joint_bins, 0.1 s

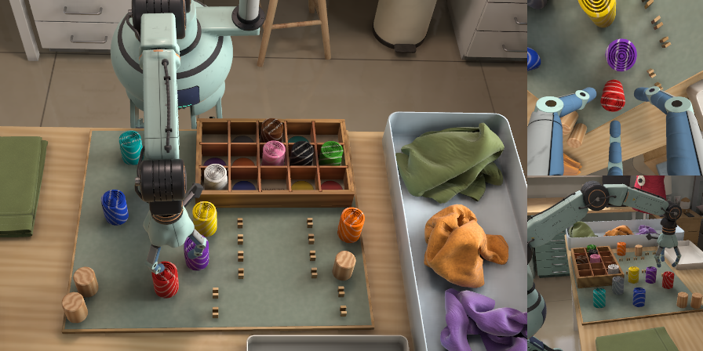R joints -1 42 58 0 71 -22, 623 11 955, 0 0 -100, 92 39 0, 62, tips 0 -39 146, 34 20 146, -34 20 146. Torso joints 241. Base. Camera 1337 86 2206, -58 8 -81, 7 100 5

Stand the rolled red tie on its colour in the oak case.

129 130 127 128 127 127 113 128 128 128 128 128 128 128 128 128 128 128 128 128
